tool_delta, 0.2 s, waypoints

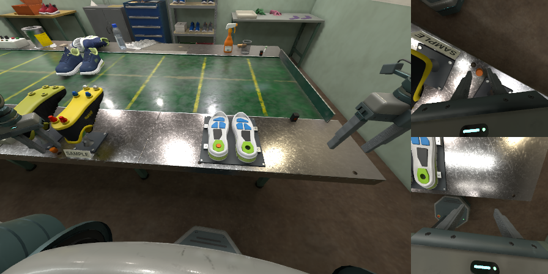R 442 336 252, 0 100 0, 99 0 -14, 88. L -715 512 372, 1 100 0, -84 0 -54, 46. Base. Head 8 49. Camera 543, 0 76 65, 100 0 0

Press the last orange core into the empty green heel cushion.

R500500500 L500499505500500500500 E500500
